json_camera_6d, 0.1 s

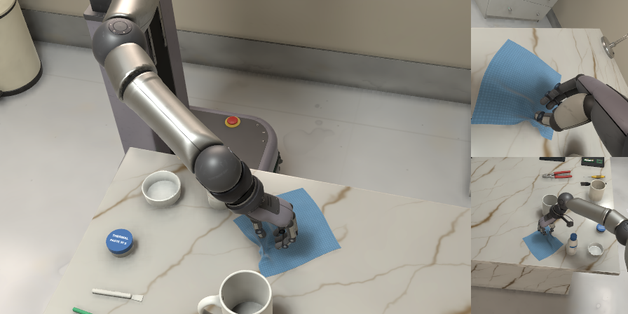R 59 130 1157, -7 67 74, 100 5 4, 12, tips 13 27 104, 18 51 105, 3 53 105, -11 53 102. Camera 995, -7 -66 -75
{"arm": {"position": [0.059, 0.130, 1.157], "rotation": [0.013, -0.745, 0.667, 0.998, 0.054, 0.041], "gripper": 0.012, "thumb": [0.013, 0.027, 0.104], "index": [0.018, 0.051, 0.105], "middle": [0.003, 0.053, 0.105], "ring": [-0.011, 0.053, 0.102]}}

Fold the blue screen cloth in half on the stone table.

{"arm": {"position": [0.058, 0.137, 1.154], "rotation": [-0.167, -0.715, 0.679, 0.986, -0.133, 0.102], "gripper": 0.005, "thumb": [0.013, 0.034, 0.102], "index": [0.018, 0.047, 0.104], "middle": [0.003, 0.051, 0.105], "ring": [-0.011, 0.052, 0.102]}}
